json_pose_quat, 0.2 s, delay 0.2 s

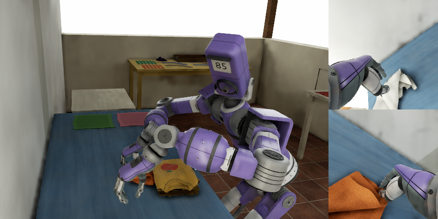R 500 -188 818, -1 1 -100, 98 -21 -1, 2, tips 16 41 123, 21 57 125, 4 58 125, -13 53 122. L 578 290 1012, 0 0 -100, -100 1 0, 24, tips 15 -27 124, 21 -66 125, 4 -66 125, -13 -67 122. Base. Camera 715 1058 1560, -27 -91 -32, -96 27 5
{"right": {"position": [0.500, -0.188, 0.818], "rotation": [0.007, -0.778, -0.628, 0.001], "gripper": 0.002, "thumb": [0.016, 0.041, 0.123], "index": [0.021, 0.057, 0.125], "middle": [0.004, 0.058, 0.125], "ring": [-0.013, 0.053, 0.122]}, "left": {"position": [0.578, 0.290, 1.012], "rotation": [0.002, 0.704, -0.710, 0.000], "gripper": 0.024, "thumb": [0.015, -0.027, 0.124], "index": [0.021, -0.066, 0.125], "middle": [0.004, -0.066, 0.125], "ring": [-0.013, -0.067, 0.122]}, "base": [0.000, 0.000, 0.000]}

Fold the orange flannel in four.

{"right": {"position": [0.496, -0.188, 0.813], "rotation": [0.008, -0.778, -0.628, 0.004], "gripper": 0.000, "thumb": [0.018, 0.060, 0.115], "index": [0.020, 0.042, 0.119], "middle": [0.005, 0.051, 0.122], "ring": [-0.013, 0.051, 0.122]}, "left": {"position": [0.579, 0.291, 1.012], "thumb": [0.015, -0.027, 0.125]}}
